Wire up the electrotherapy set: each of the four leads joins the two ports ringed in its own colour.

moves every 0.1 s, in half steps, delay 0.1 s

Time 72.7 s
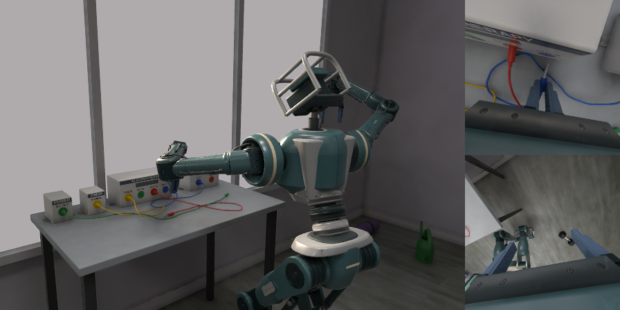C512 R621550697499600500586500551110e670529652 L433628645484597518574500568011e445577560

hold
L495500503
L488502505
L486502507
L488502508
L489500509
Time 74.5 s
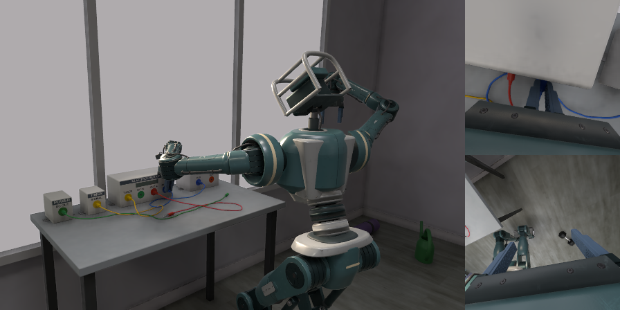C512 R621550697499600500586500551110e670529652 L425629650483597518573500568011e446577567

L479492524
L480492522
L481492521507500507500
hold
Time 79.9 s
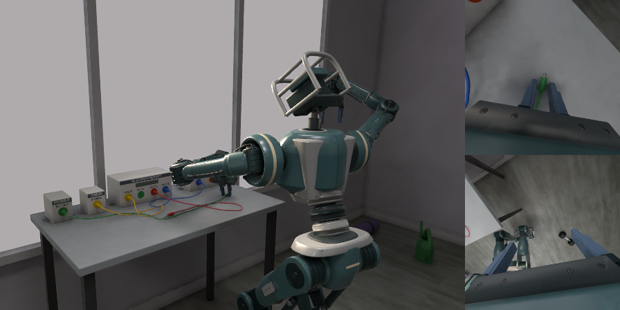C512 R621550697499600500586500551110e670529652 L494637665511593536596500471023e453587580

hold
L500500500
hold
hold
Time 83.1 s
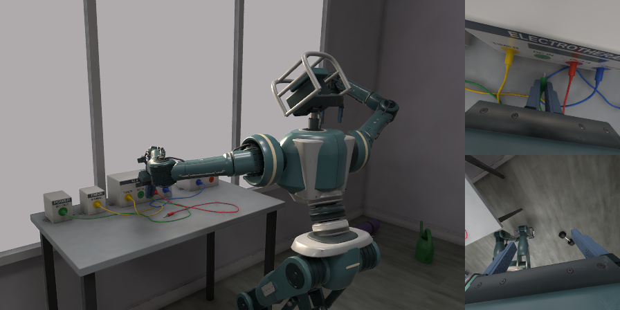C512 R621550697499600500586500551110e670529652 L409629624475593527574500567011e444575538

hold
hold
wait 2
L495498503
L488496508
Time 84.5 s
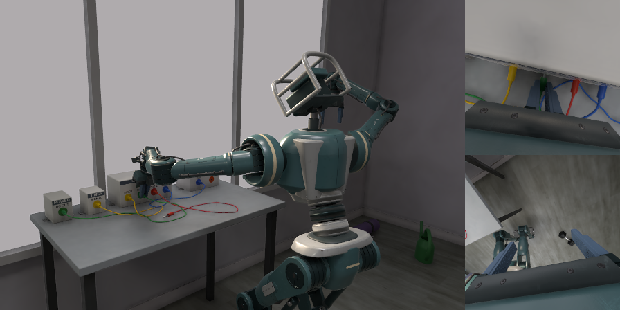C512 R621550697499600500586500551110e670529652 L402628628475593527574500568011e444575544

hold
hold
L492498512504500504500
L487496518507500507500
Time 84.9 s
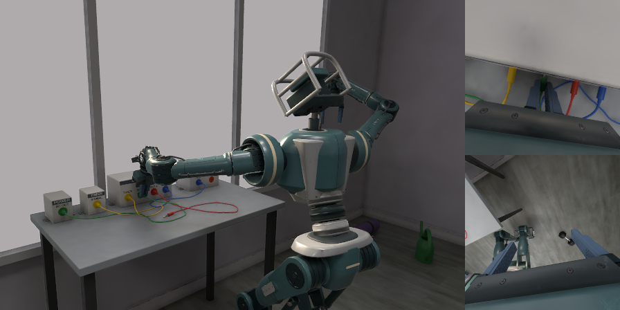C512 R621550697499600500586500551110e670529652 L402628629475593527574500568011e444576545

L483494522507500507500
L482494524507500507500
L482494524
L482494524
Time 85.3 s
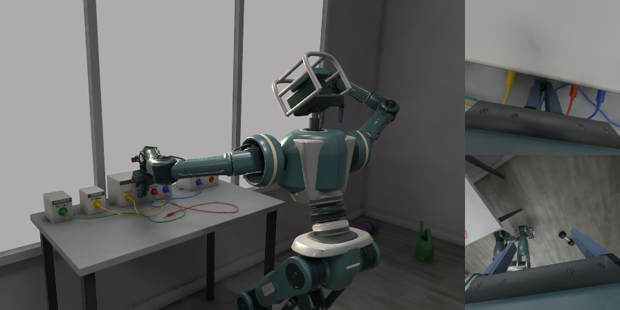C512 R622550696499600500586501551110e670529652 L401628630474593527573500568011e444576546

hold
hold
L492496509506502505500
L501500499501500501500
L503500497500500500500
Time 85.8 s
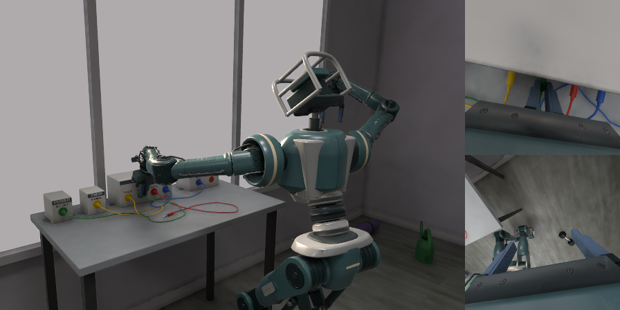C512 R621550697499600500586500550110e670529652 L401628630474593527573500568011e444576546

hold
hold
L501500499500502500519
hold
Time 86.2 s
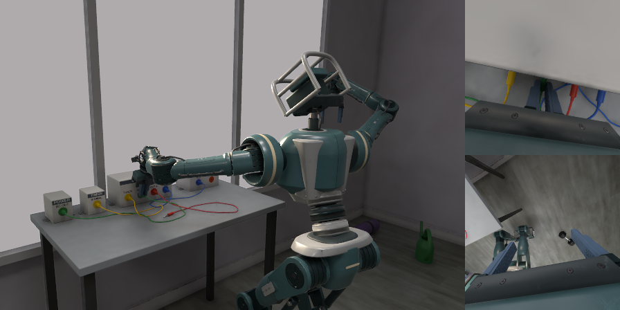C512 R621550697499600500586500550110e670529652 L401628630474593528574500568011e444576546

hold
L501500499
hold
hold
L500498500
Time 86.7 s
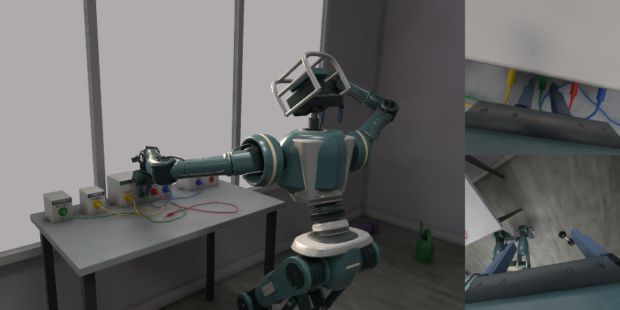C512 R621550697499600500586500551110e670529652 L402628629475593527574500567030e444576545

L503490497500498500500
L505478494500496500500
L515468486500488500500
L524464479500476500500
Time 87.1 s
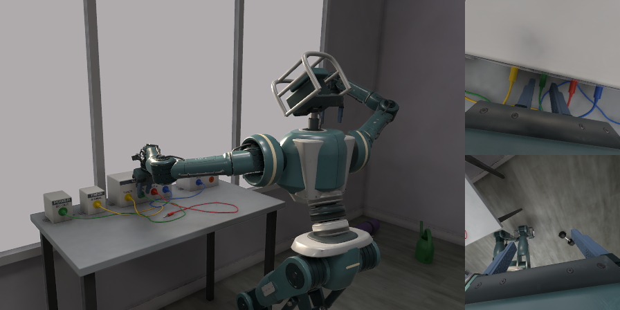C512 R621550697499600500586500550110e670529652 L403624628473593526571500571030e444574543

L532470473500460500500
L538482467499448499500
L543494463499440499500
L546500463499436499500
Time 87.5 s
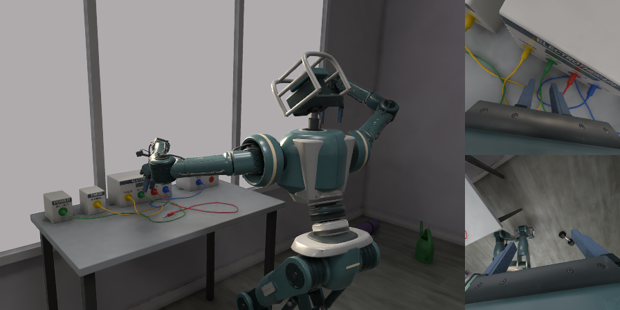C512 R621550697499600500586500550110e670529652 L413619620465593513535500594030e444573539

L547502462499436499500
L547502462500436500500e500498500
L546502460500434500500e499496507
L544500462500434497500
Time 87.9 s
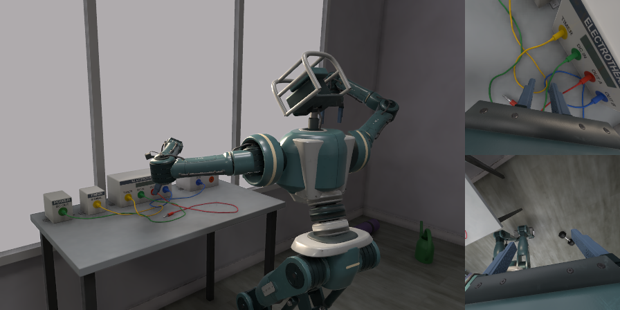C512 R621550697499600500586500551110e670529652 L422619612462592497492500600030e444573539

L546500463500436497500
L546502463500436500500
L545510465500436500500
L541518469499436499500
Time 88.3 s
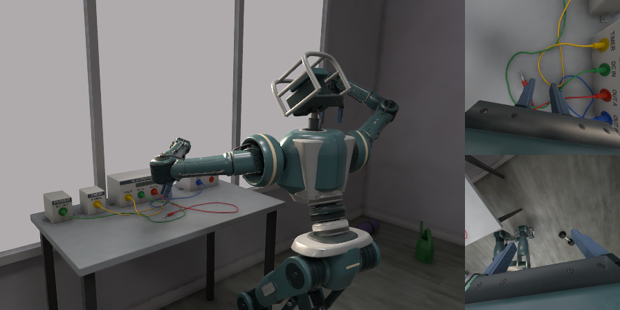C512 R621550697499600500586500550110e670529652 L432620604468593480446499584030e444574541

L534530474499440499500
L524538479500446500500
L515534486500462500500
L509524492500476500500
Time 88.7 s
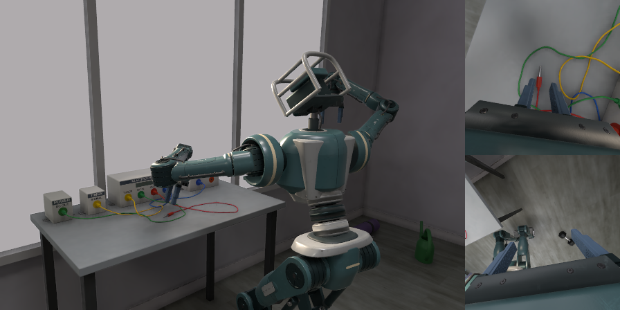C512 R621550697499600500586500551110e670529652 L437627599478593470418500558030e444577542

L504512498500488500500
hold
L500500500
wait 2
L500506500500500500493
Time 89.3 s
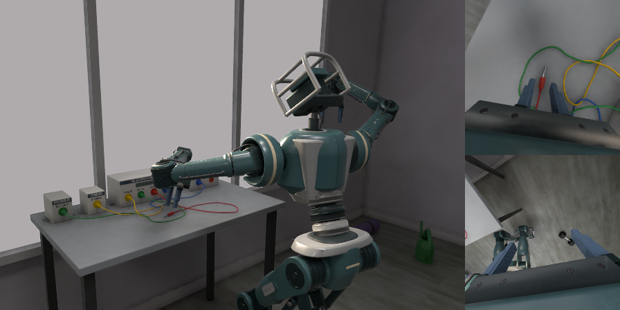C512 R621550697499600500586500551110e670529652 L438629599480593469415500553030e444578542

L499512501
L499520501500498500500
L499526501e500500506
L500528503
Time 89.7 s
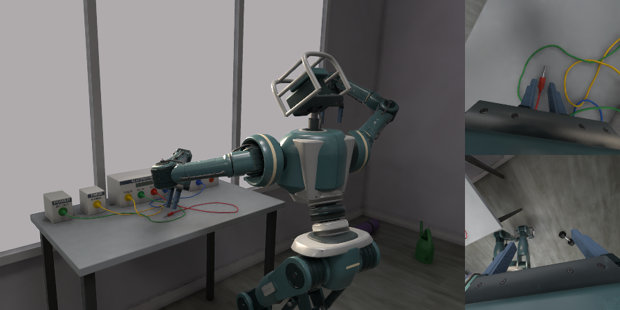C512 R621550697499600500586500551110e670529652 L438632599480593468415500552023e444579542

L500524503500500500500
L500518500
L500510500
hold
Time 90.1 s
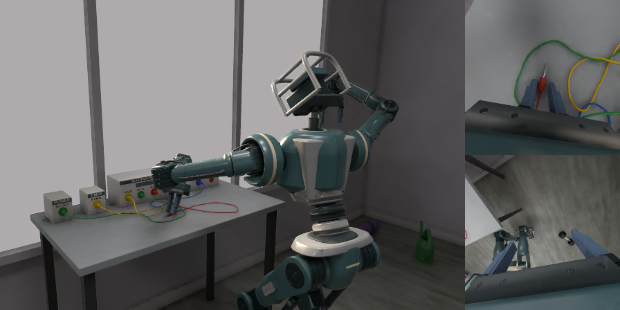C512 R621550697499600500586500551110e670529652 L438636599480593468415500552023e444580543

hold
L500500500500500500477
hold
hold
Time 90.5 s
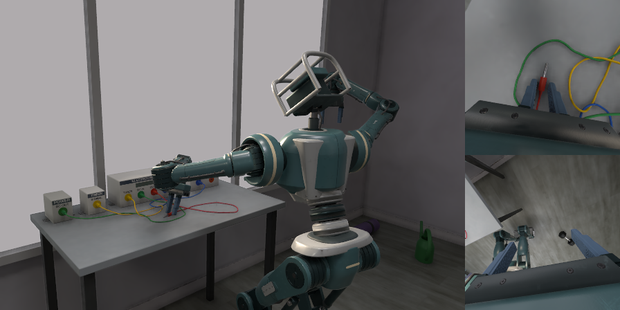C512 R621550697499600500586500550110e670529652 L438637599480593468415500552016e444580543

hold
hold
hold
L501490501
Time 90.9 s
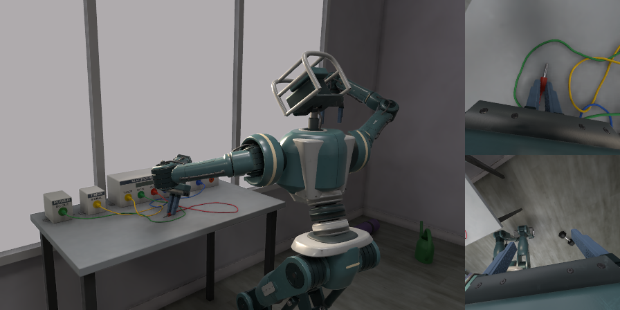C512 R621550697499600500586500550110e670529652 L438637599480593468415500552011e444580543

L502476504500502500500
L503454505500508500500
L506440511500516500500
L513438525500528500500
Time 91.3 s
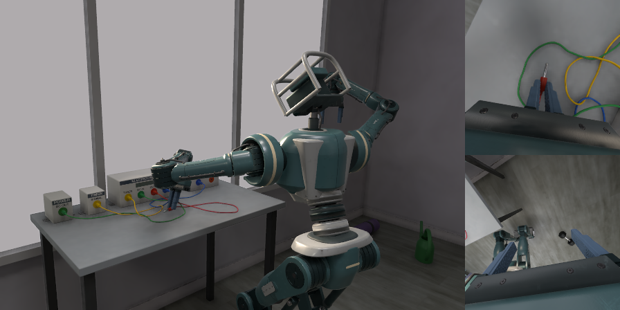C512 R621550697499600500586500551110e670529652 L439628601478593470418500558011e444578543

L521444540500538500500e496478531
L532462560500544500500e496470547
L540482578500546500500e498464565
L547494589500544500500e503460578
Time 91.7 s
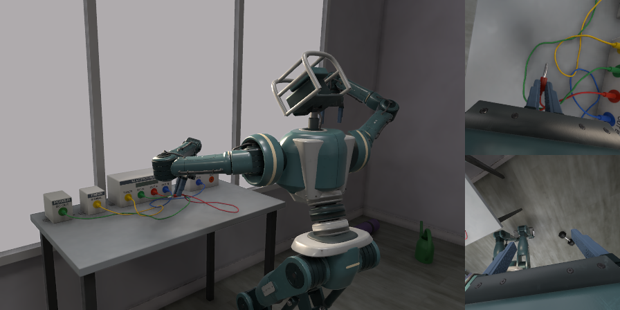C512 R621550697499600500586500550110e670529652 L445620614470593478441500581011e443572554

L548496593500544500500e511468584
L550498595500546500500e516488581
L550500595500546500500e520498577
L550502595503546500500e524494575
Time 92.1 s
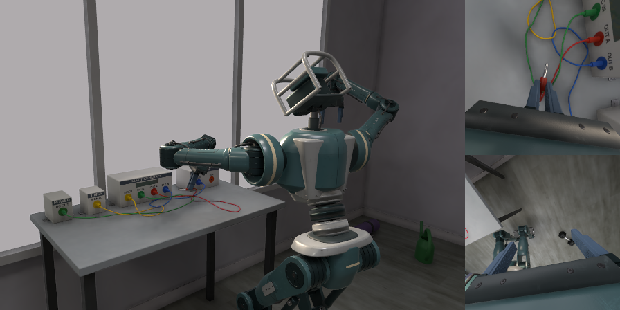C512 R621550697499600500586500550110e670529652 L457619637464593490476501597011e447567572

L550500595503546500500e528498571
L550498595501546499500e531498568
L551500593500546500500
L551500593500546500500
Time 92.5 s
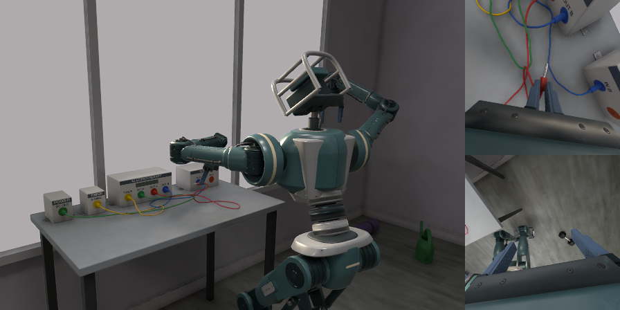C512 R621550697499600500586500551110e670529652 L467619656463593502507501600011e454567588

L550500595503546500500
L550500595503546500500
L548500593500546500500
L542508585500546500500
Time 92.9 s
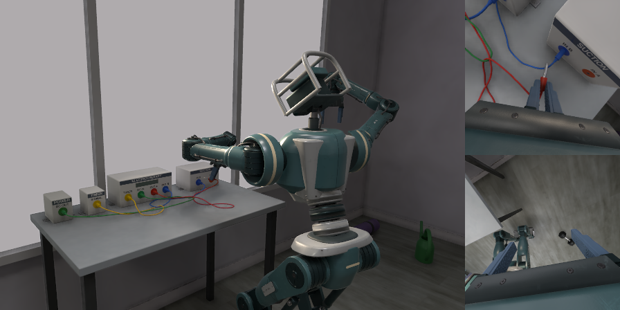C512 R621550697499600500586500551110e670529652 L478619677466593515541501591011e464567601

L536518574501546499500
L523532558503544500500
L513538543503538500500
L506532527501528499500
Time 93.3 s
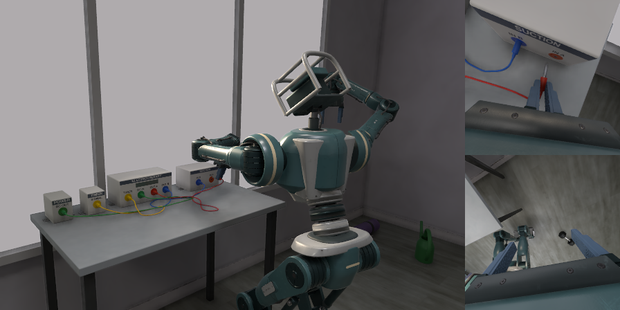C512 R621550697499600500586500551110e670529652 L484626690472593525568500573011e470571607

L501522514500516500500
L500510506500508500500
L500504500
hold
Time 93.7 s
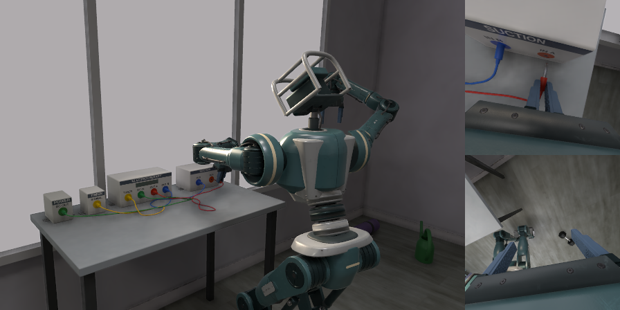C512 R621550697499600500586500551110e670529652 L484629692475593527574500567011e471572607

hold
hold
L495500503
L488500505
L486500507
